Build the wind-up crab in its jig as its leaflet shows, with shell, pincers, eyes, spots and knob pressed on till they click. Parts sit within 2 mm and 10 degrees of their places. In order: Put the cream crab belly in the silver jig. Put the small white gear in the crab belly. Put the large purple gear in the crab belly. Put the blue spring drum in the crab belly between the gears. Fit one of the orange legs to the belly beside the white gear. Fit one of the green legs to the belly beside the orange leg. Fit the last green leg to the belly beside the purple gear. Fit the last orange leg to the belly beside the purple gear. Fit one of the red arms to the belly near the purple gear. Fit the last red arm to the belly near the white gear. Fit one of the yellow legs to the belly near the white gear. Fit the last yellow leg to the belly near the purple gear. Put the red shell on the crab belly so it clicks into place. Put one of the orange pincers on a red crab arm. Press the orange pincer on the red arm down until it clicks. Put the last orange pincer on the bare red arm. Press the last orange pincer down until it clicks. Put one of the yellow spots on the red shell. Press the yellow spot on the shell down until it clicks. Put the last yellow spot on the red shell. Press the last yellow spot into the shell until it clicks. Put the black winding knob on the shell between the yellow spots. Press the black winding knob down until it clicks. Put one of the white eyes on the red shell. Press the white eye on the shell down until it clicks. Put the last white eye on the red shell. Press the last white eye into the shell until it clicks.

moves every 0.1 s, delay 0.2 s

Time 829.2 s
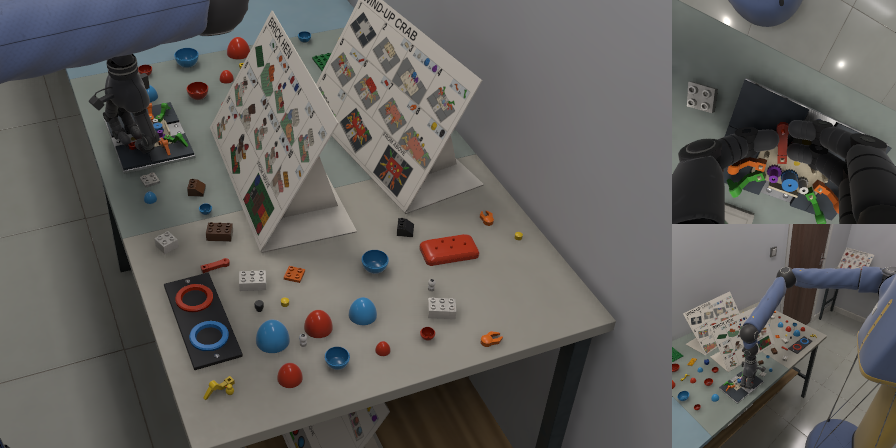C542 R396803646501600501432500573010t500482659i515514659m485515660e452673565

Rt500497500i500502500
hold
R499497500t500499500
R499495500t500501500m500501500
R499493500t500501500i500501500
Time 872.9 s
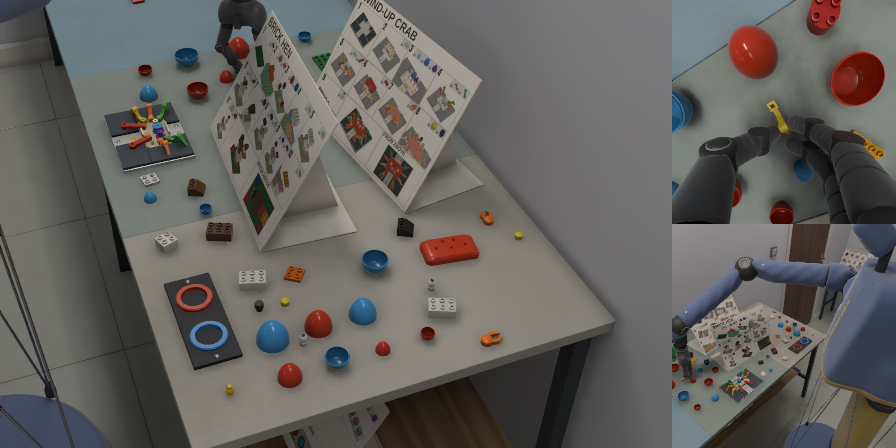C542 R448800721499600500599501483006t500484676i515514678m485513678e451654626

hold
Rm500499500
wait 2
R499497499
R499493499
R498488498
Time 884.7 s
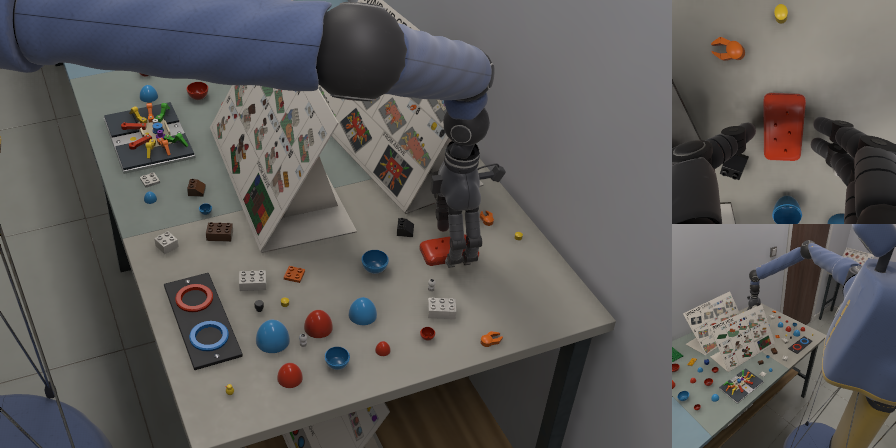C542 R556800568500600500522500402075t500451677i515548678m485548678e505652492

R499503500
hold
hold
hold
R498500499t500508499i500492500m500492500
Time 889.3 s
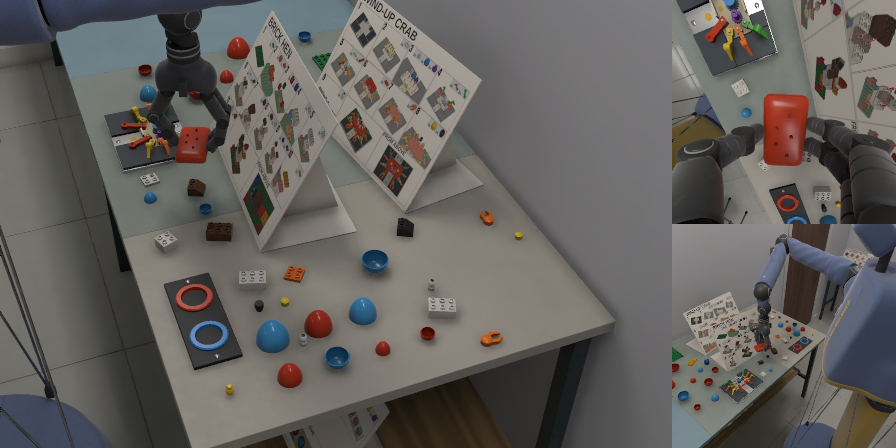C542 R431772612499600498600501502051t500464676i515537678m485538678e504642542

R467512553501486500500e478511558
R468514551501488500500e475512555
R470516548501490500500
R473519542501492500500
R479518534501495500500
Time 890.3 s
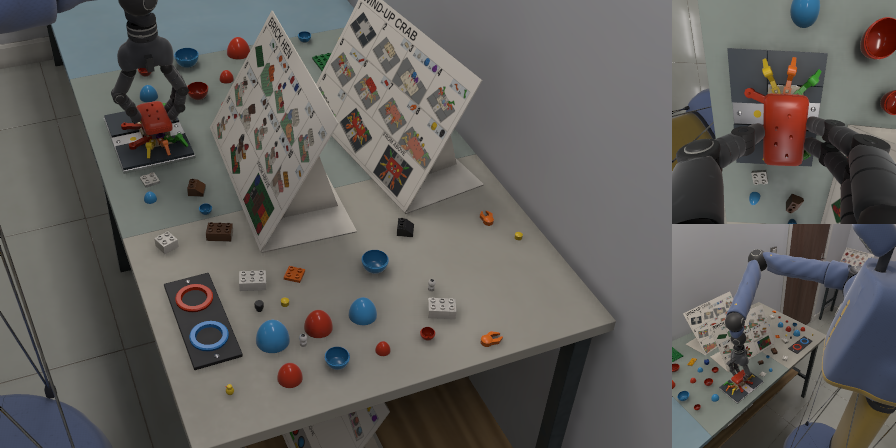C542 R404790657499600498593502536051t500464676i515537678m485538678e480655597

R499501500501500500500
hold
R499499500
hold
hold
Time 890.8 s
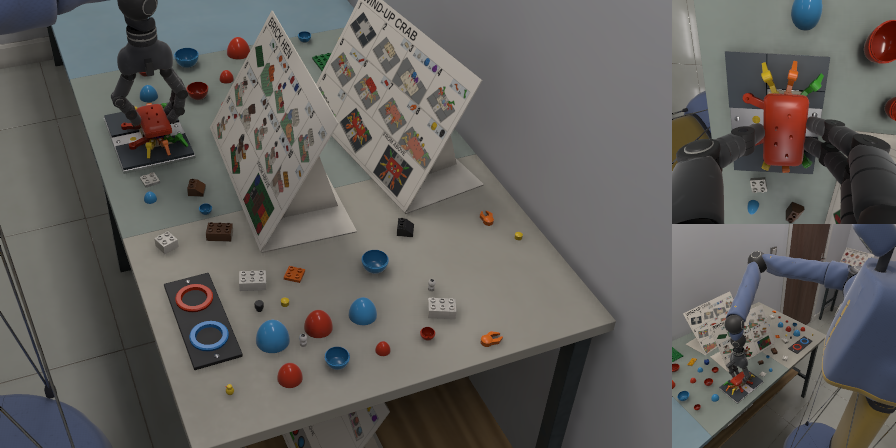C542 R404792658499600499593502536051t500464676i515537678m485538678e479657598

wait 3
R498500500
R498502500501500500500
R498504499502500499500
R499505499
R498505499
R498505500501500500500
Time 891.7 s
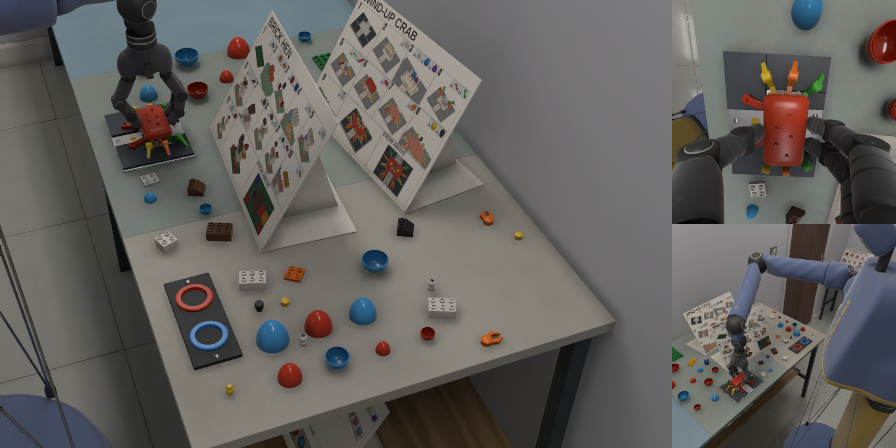C542 R404794658499600501593500536051t500464676i515537678m485538678e479659598

R499503500
R499501500
hold
hold
hold
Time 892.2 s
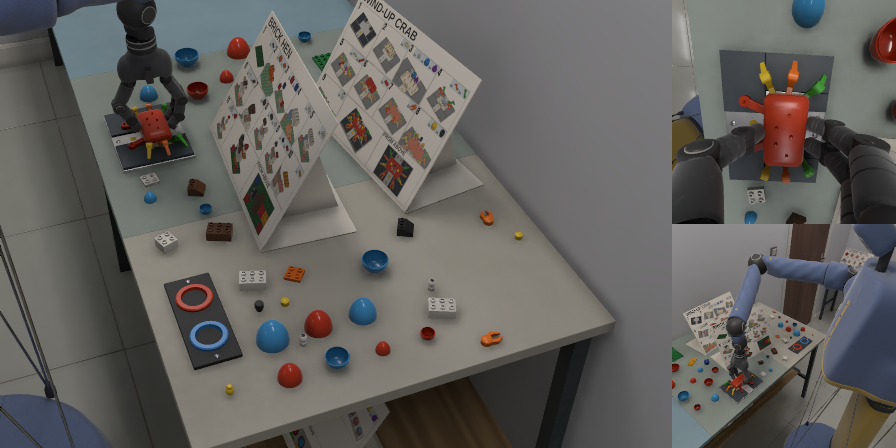C542 R403796658499600501593500536051t500464676i515537678m485538678e479660598

R499503499
R499507499
R499510499
R499512499
hold
R500510499
R500507499
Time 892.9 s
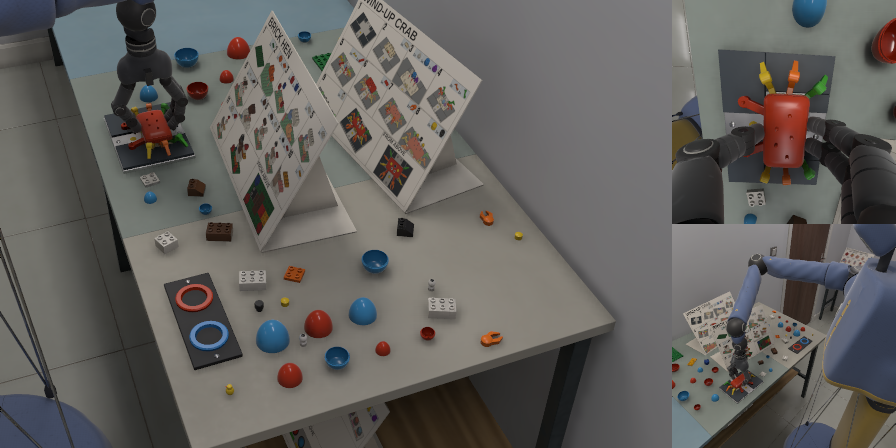C542 R403797658499600502593500536051t500464676i515538677m485538677e479661598

R500503499
R499500499
R499497499
R499497499
hold
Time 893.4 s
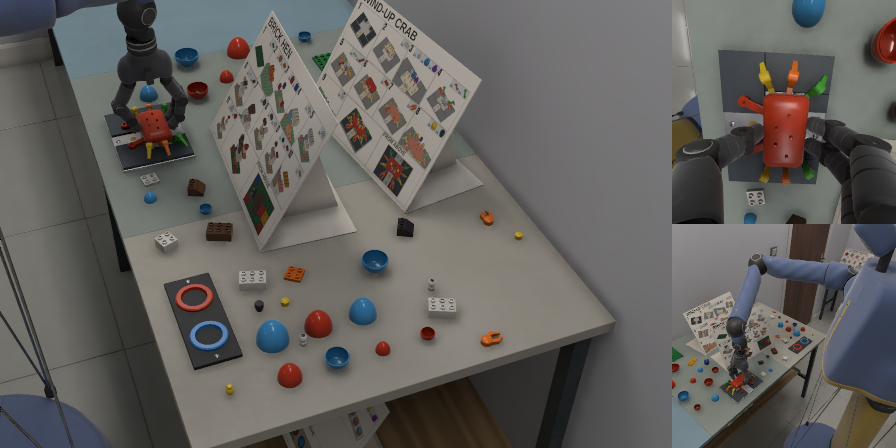C542 R403797658499600501593500536051t500464676i515537677m485538677e479661597

hold
Rt500508498i500494499m500494499
Rt500501500i500499500m500499500
Rt500499500i500501500m500501500
Rt500498500i500502500m500502500
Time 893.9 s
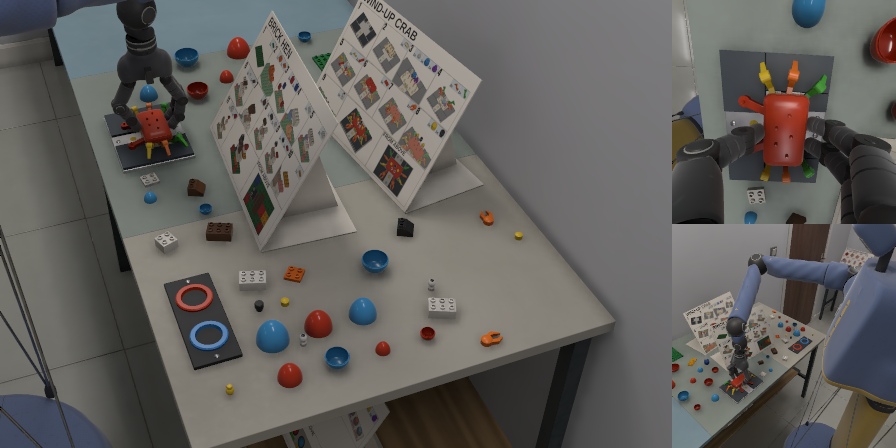C542 R403796658499600502593500536051t500464676i515538677m485538678e479661597

Rt500497500i500504500m500504500
Rt500493500i500506500m500506500
Ri500504500m500504500
hold
Rt500498500
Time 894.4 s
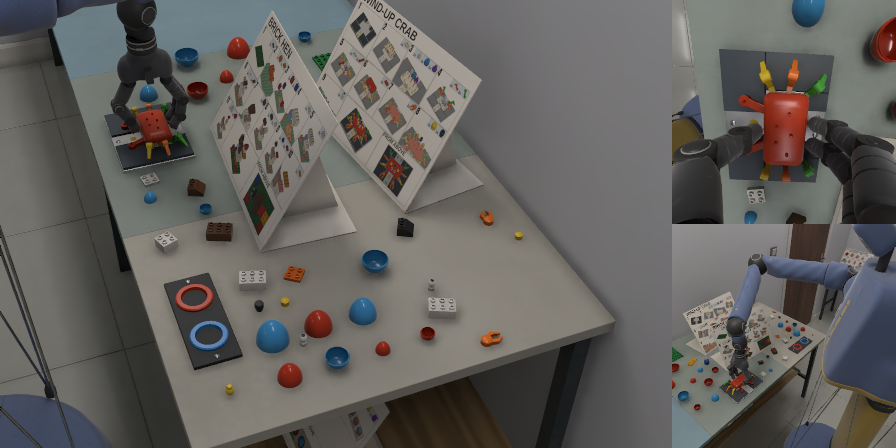C542 R404796657499600501593500536060t500459676i515542677m485542678e479661597

hold
R499498500
R499496500
R499492500
R498486500
R498482499e501485500
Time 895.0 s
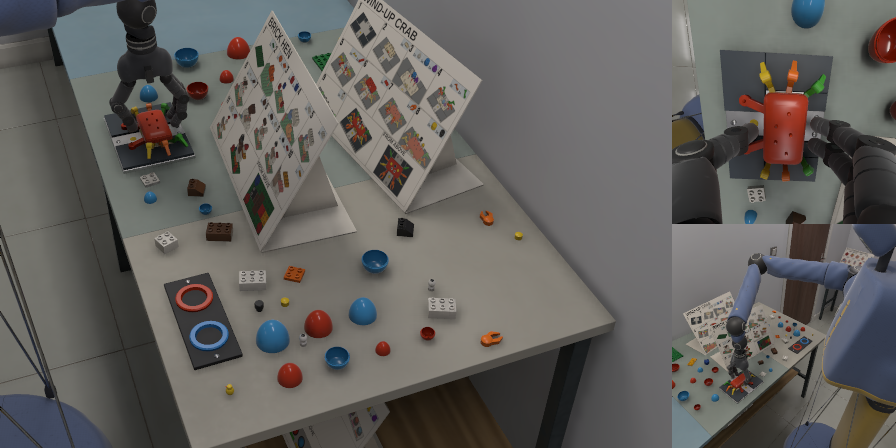C542 R404794658499600502593500536066t500455676i515544677m485544678e480659597

R499482499e502486501
R499484500
R499489501
R499495500
R499496500
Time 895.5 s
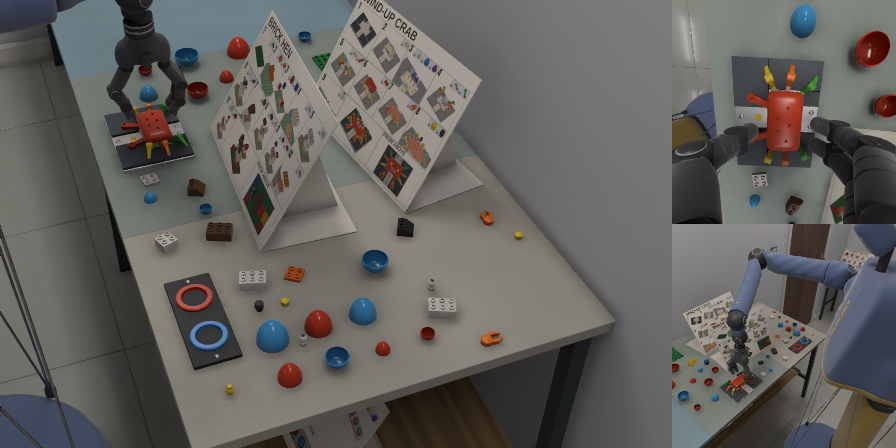C542 R404787658499600502593500536067t500455676i515544677m485544678e480653597

hold
R498499500
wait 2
R499497500t500502500i500498500m500498500
R499495500t500511500i500490500m500489500
R501492499t500512500i500489500m500488500
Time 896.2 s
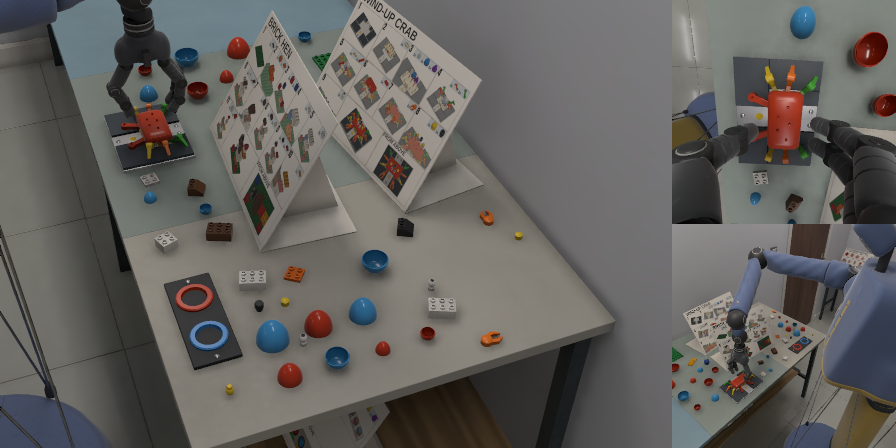C542 R404786657499600501593500536067t500455676i515544677m485544678e480653597

R504488497t500512500i500489500m500488500
R510483494500501499500t500511500i500489500m500488500
R517479490500503500500t500503499i500498500m500498500
R526474484500506501500t500512496i500491498m500491498
R534470480500510501500t500503500i500496500m500497500
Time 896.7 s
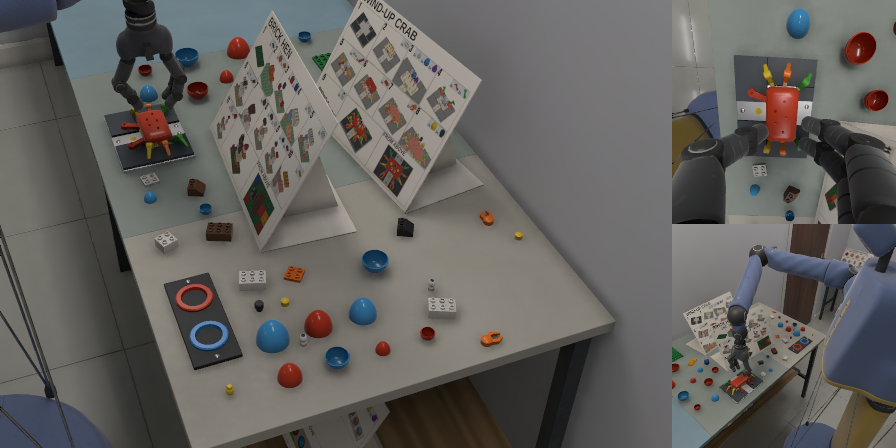C542 R406781656500600502593500536037t500470677i515530678m485529678e482649594

R540466476501516502500t500508498i500494499m500493498
R544464476502521504500t500497502i500500501m500500501
R543465476503524506500t500504499i500496499m500496499e526485429
R541465478503526506500t500496502i500501501m500502501
R540465479503527507500m500502501
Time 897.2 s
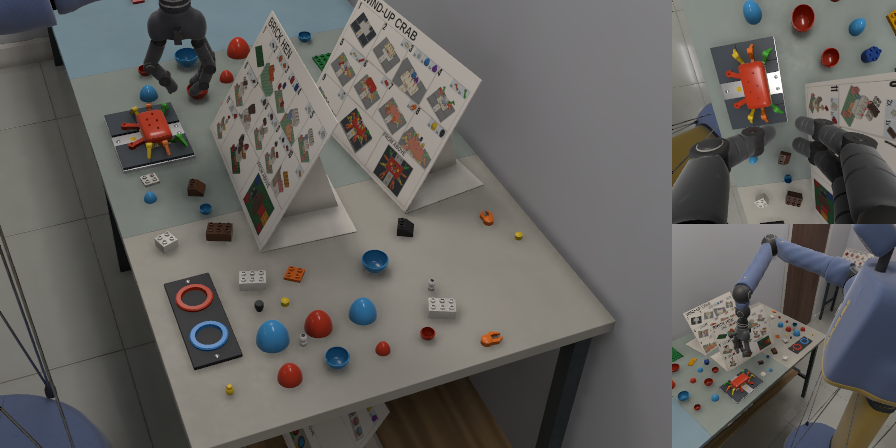C542 R429762643495600506600504506024t500477675i515524677m485523677e499637558

R540465479503528507500
R541464479504529508500
R543463479505530508500
R545462479505530509500e500497423
R547464479504531509500
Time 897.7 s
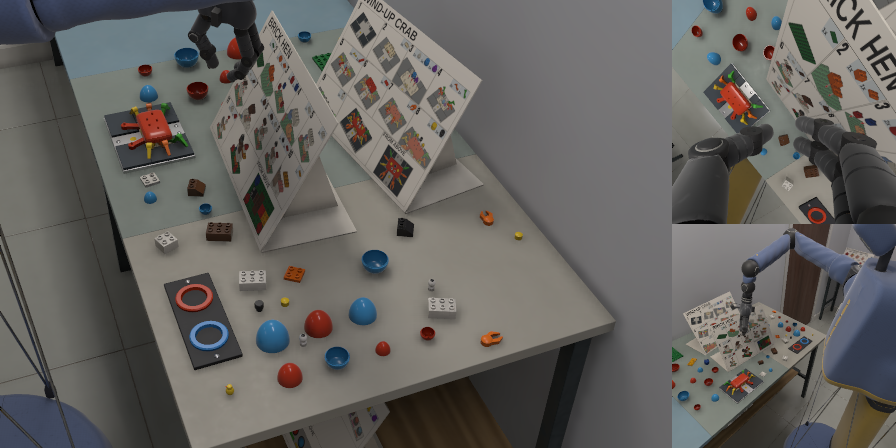C542 R450744633488598517590518460027t500474677i515524678m485524678e505634525

R550468478504531508500
R553475476503532507500
R555483474501532507500e491507447
R556493474500532506500e491508457
R555502474498533505500e492508469
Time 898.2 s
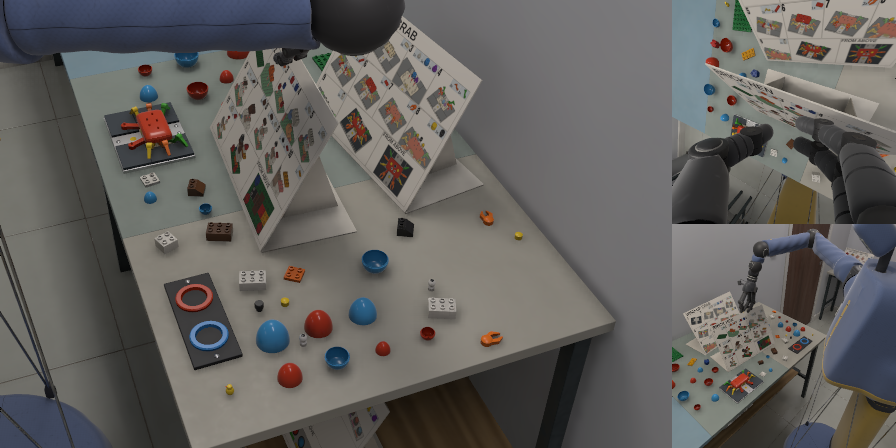C542 R479726621487594533547535419027t500474677i515524678m485524678e503635486

R555511473496534504500e494509478
R554517475495534503500e497510488
R554522476494534503500e499507495
R552527478493534504500
R551531480492534503500
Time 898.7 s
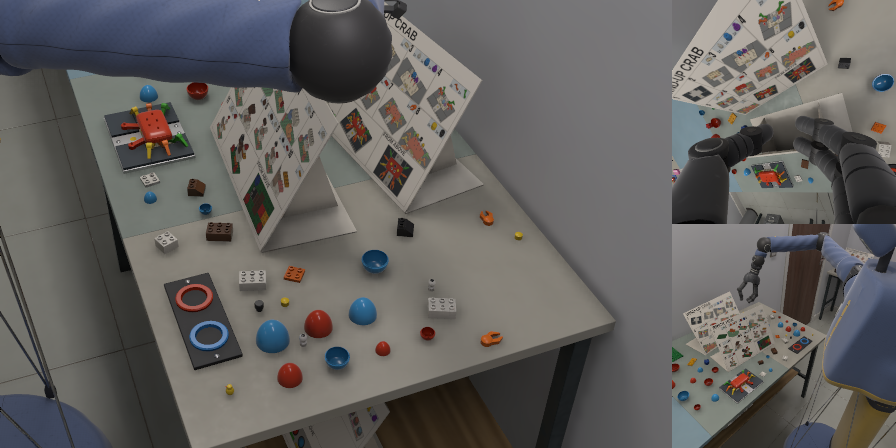C542 R511729606499594533484533407027t500474677i515524678m485524678e499639470

R549535483491533503500
R547538487491533503500
R547541490491533502500e510508537
R545544493492531501500
R542546496493527500500
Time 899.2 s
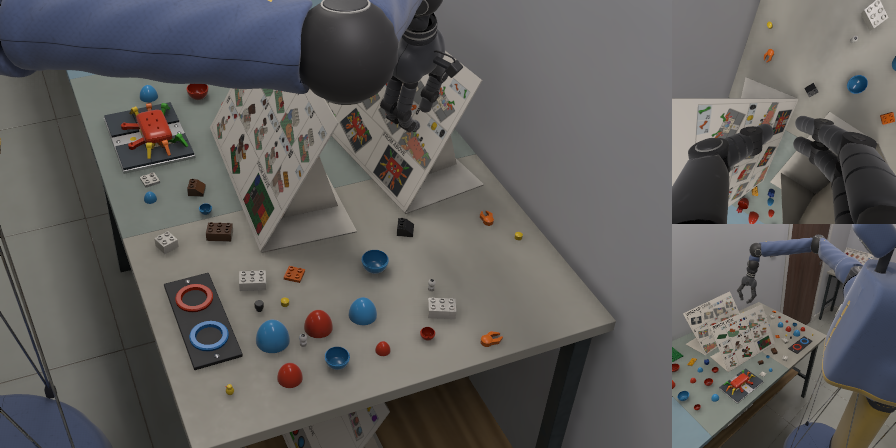C542 R540748594506598517428516433027t500474677i515524678m485524678e502643479

R539549497495523500500
R535548499497518499500
R529546501498512498500
R523542503500507498500e502522531
R516536503500503498500e501520527
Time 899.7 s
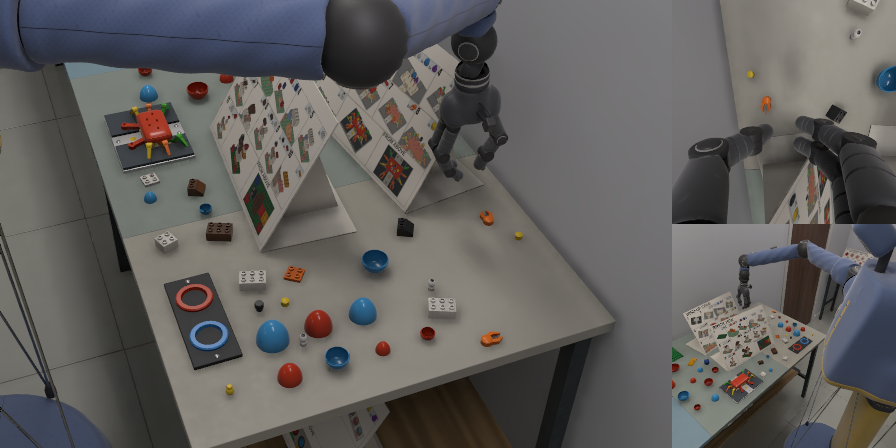C542 R565775590506600503404507474027t500474677i515524678m485524678e506653500

R510527503
R504520502
R501513501
R499506502
R498502501
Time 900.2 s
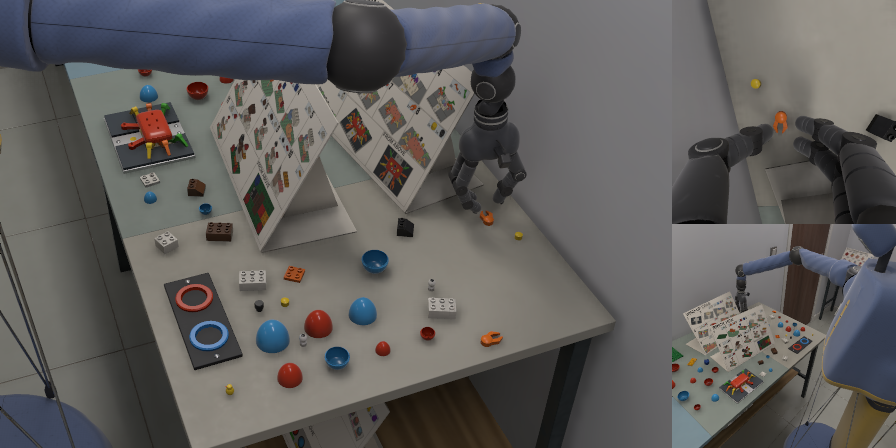C542 R574793591507600501402508481027t500474677i515524678m485524678e506662511

hold
hold
hold
R499500500500501501500
R501502500500502502500
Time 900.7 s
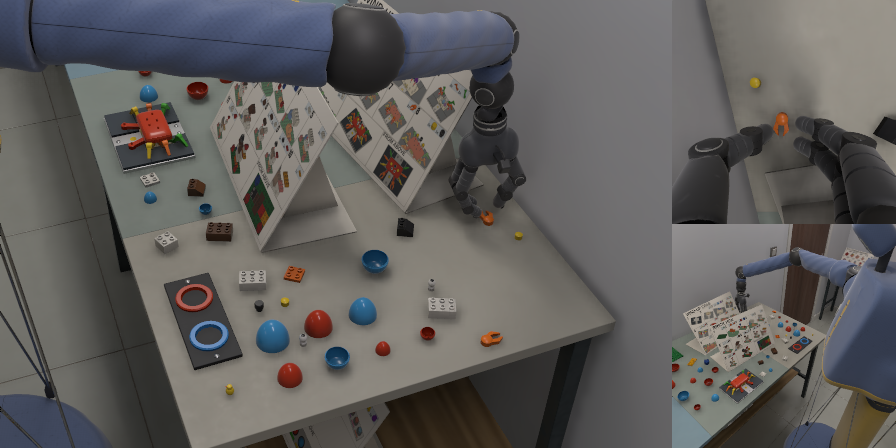C542 R575795591508600502402508481027t500474677i515524678m485524678e506663511

R502505501499502504500
R502508500499503505500
R500509501499503504500
R500508500500502503500
R499505500
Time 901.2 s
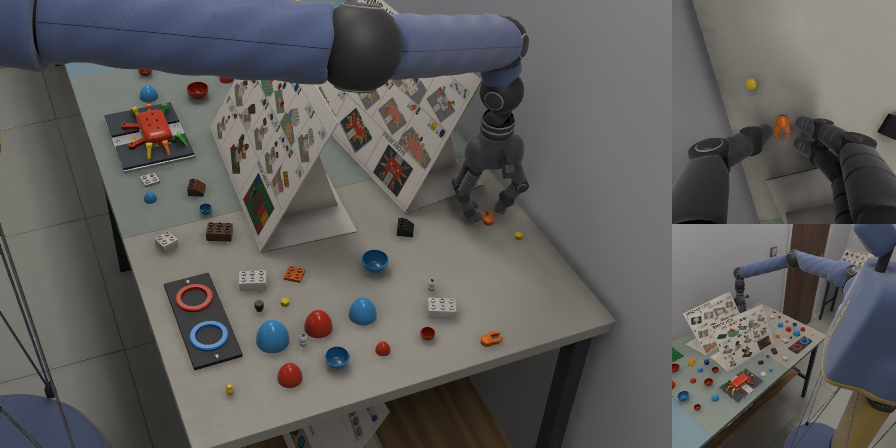C542 R576799591502600501401502485027t500474677i515524678m485524678e506666517

R498502499
hold
hold
hold
R499499500t500505500i500496500m500495500
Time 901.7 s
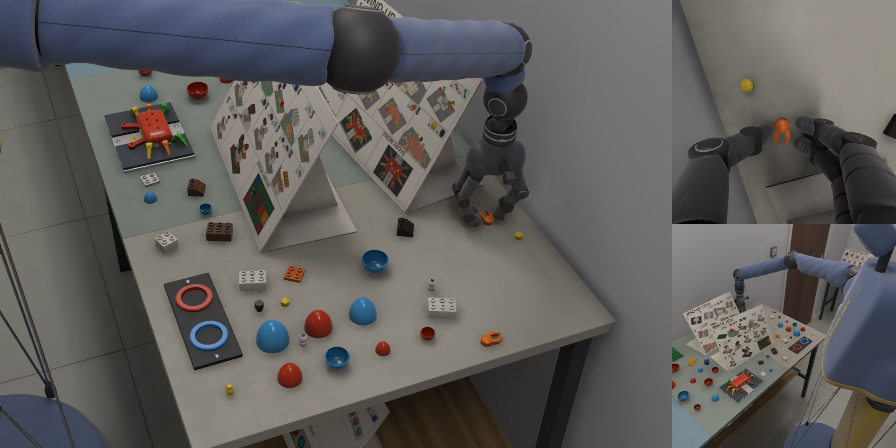C542 R576802592500600501401500486027t500474677i515524678m485524678e506668520

hold
R499499499t500505500i500496500m500495500
Rt500505500i500496500m500495500
Rt500505500i500496500m500496500
Rt500501500i500499500m500499500
Rt500502499m500498499
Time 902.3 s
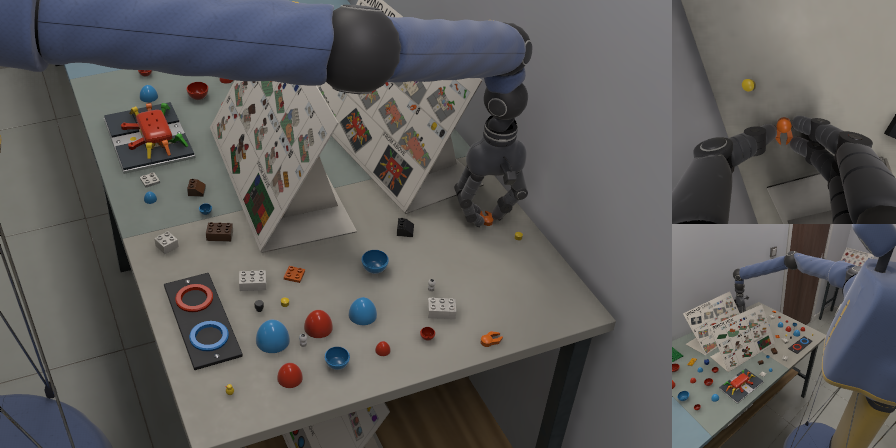C542 R576802592500600501401500486017t500479677i515520678m485519678e506668521

hold
Rt500503499i500499500m500497499
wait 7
R495499499
R491498497
R488498496
R486498496
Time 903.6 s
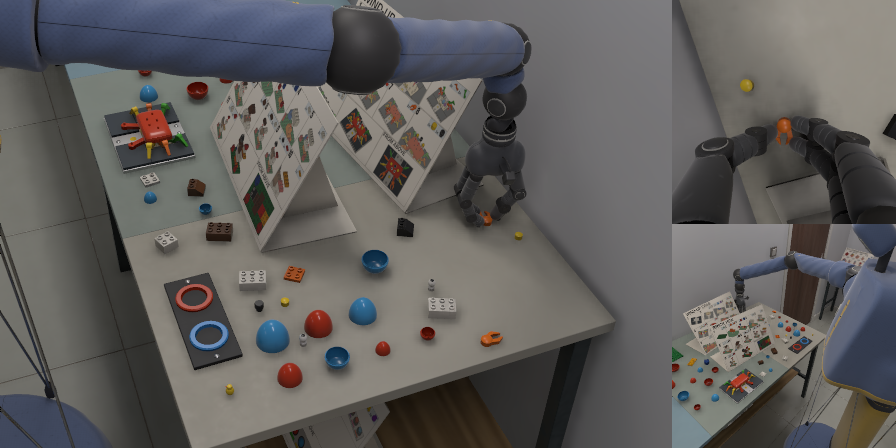C542 R575802591500600501401500486015t500480677i515518678m485518678e506668520

R487498496
R491498497
R495498499
hold
hold
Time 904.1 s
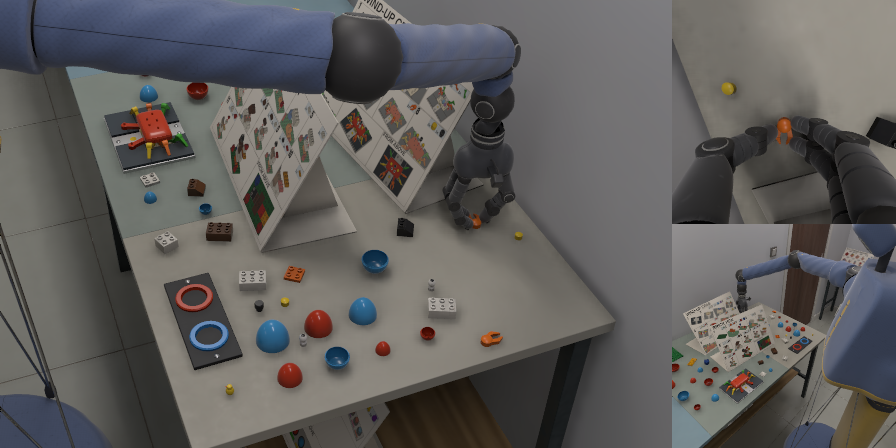C542 R570802589500600501401500486015t500481677i515518678m485518678e506667513

Rt500501500m500498500
Rt500499500m500499500
Rt500498500i500502500m500502500
Rt500497500i500503500m500503500
R498499500t500496500i500505500m500505500
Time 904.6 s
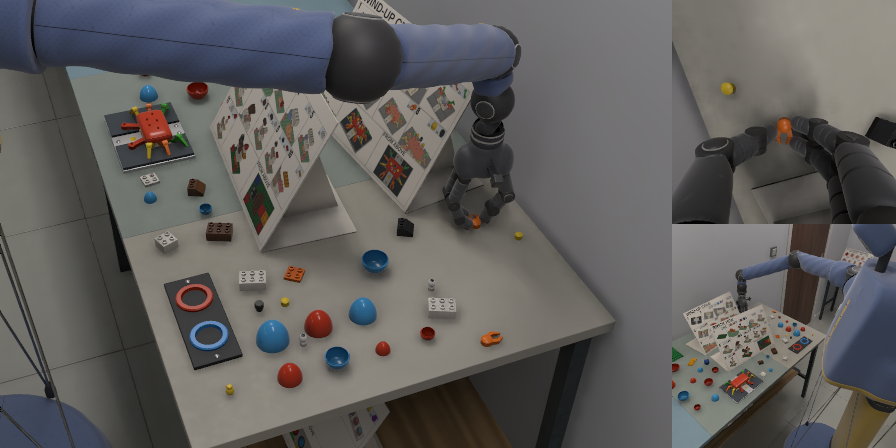C542 R570802589500600501401500486016t500480677i515518678m485519679e506667513

Rt500494500i500507500m500507500
Rt500493500
hold
Rt500496500
hold
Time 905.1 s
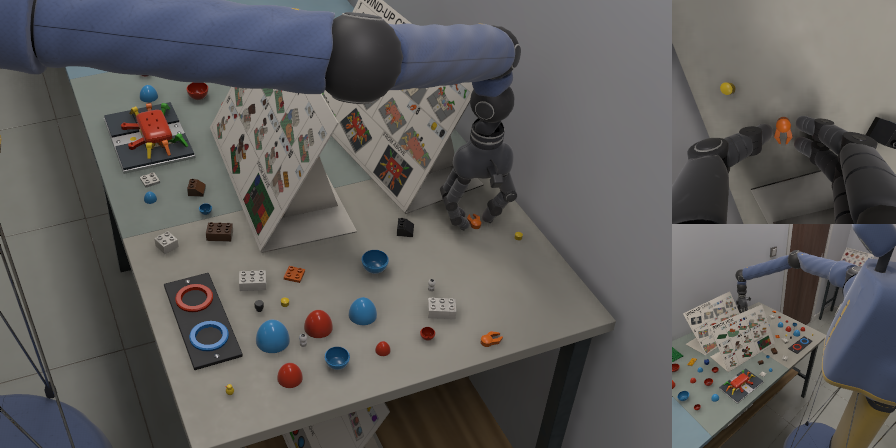C542 R570802589500600501401500486030t500473677i515525678m485526678e506667513

R499497500
R499495500m500501500
R498490500t500501500
R498483499t500502500m500500499
R498477499m500499500
R498474499499500500500
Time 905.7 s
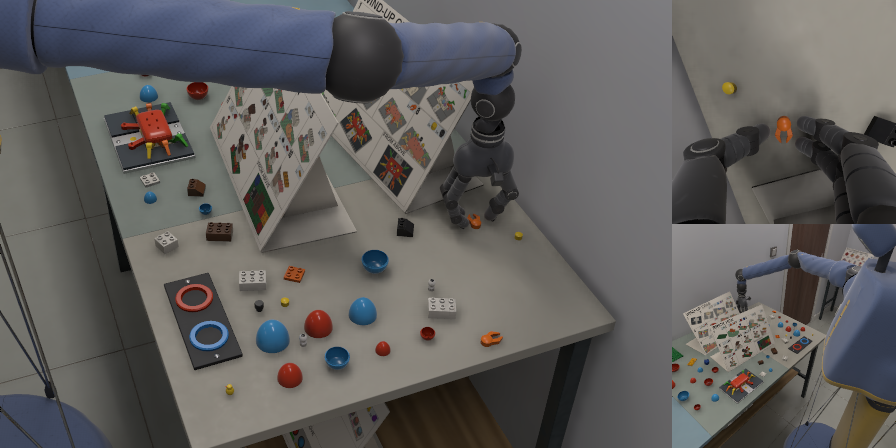C542 R570799589500600501401500486033t500470677i515526678m485527678e506665512

R499474500
R499478500
R498484500e501492506
R498490500e500495506
R499494500
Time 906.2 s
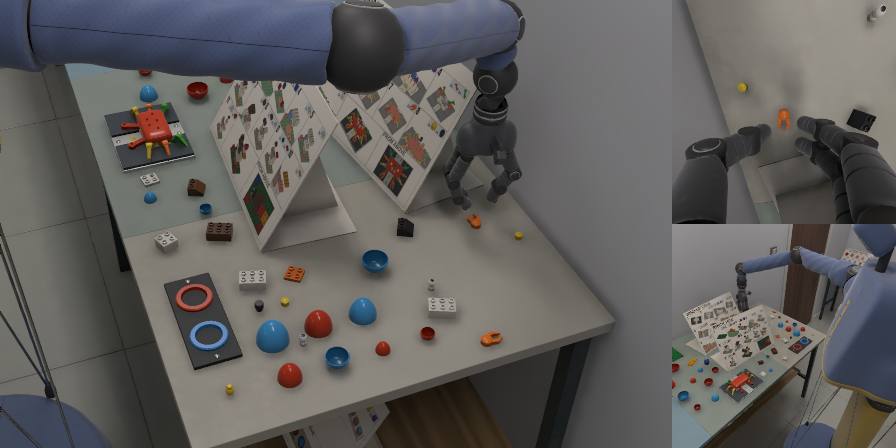C542 R570788589500600500401500486032t500472677i515526678m485526678e506661510

hold
hold
hold
Rt500497501i500503501m500504501
Rt500482506i500519505m500519505
R498498500t500464506i500538505m500536504
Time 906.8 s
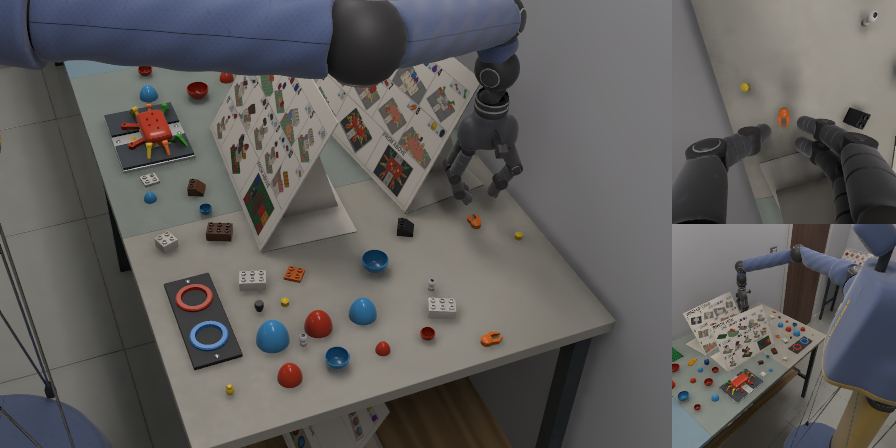C542 R570786589500600500401500486032t500472677i515526678m485526678e507658510

Rt500449500i500554499m500552499
Rt500457495m500546495
Rt500475495i500527494m500528495
Rt500486496m500512497
hold
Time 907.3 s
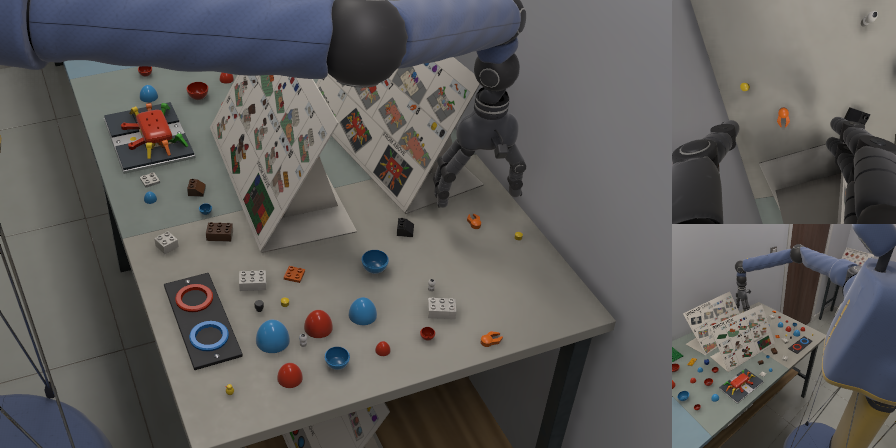C542 R570786589500600500401500486136t500420680i515579681m485579681e507658510

hold
R498496500t500509500i500491500m500492500
R498494500t500513500i500488500m500488500
R499491501t500511500i500488500m500489500
R499488503t500509499i500489499m500490499
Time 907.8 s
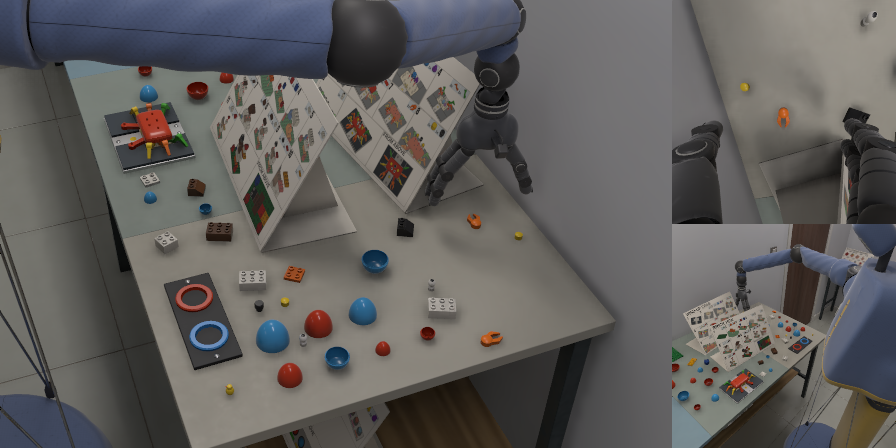C542 R570786589500600500401500486152t500409677i515587678m485588679e507658510

R499487507t500507500i500489500m500490500
R499489509500501500500t500507500i500488500m500490500
R499498509t500506500i500488500m500489500
R499509507500502500500t500507500i500488500m500489500
R498520501500503500500t500508500i500488500m500489500
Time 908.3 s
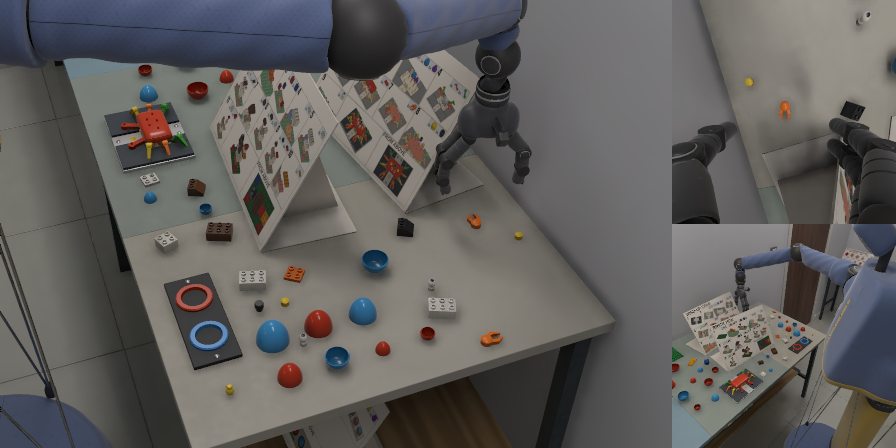C542 R570781592500600500401500486120t500426677i515567678m485570678e507656511

R498526495500503500500t500508500i500488500m500489500
R498527493500502499500t500509500i500488496m500489500
R497524493500502499500t500509499i500488490m500489496
R497518495t500509499i500487483m500488491
R498513497t500509500i500488487m500488485
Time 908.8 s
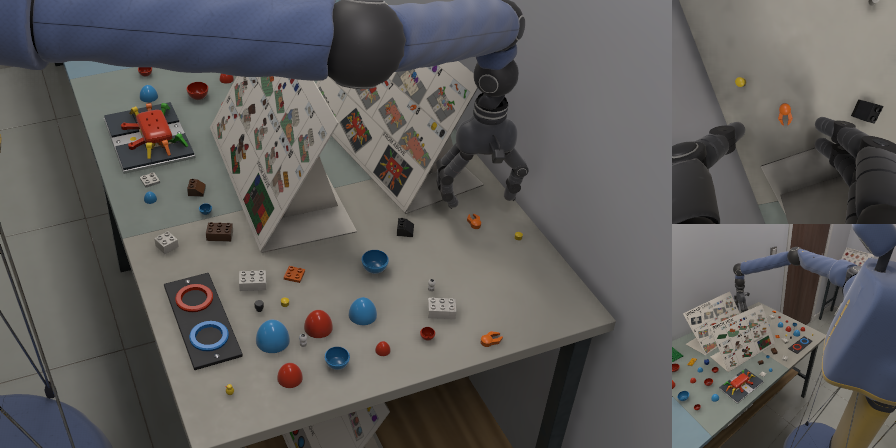C542 R570794592500600500400500491086t500440677i515545676m485551678e506664514

R498507499t500511496i500489492m500488486
R499502499t500512491i500490498m500489491
R499499500t500512486i500494499m500490496
Rt500512486i500495500m500494499
Rt500510491m500495500
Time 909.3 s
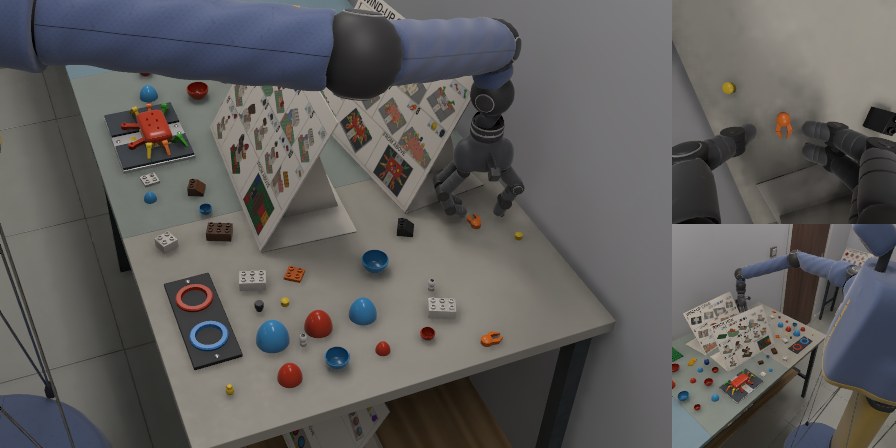C542 R570800590500600500400500492049t500457670i515527660m485531661e506667514

Rt500507496
Rt500506499
Rt500505500m500499500
Rt500504501
R499499500
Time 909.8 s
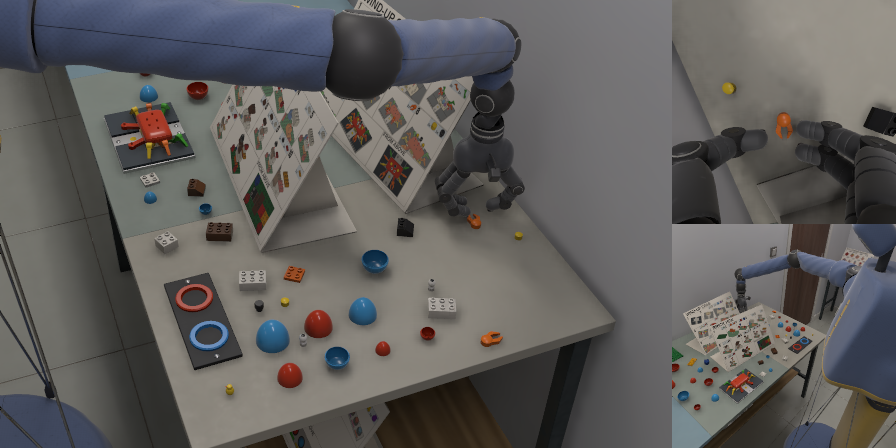C542 R570800590500600500400500492031t500470658i515524660m485525660e506667514

R498501499
R498504499t500501500
R498507499
R498508500
R498508500
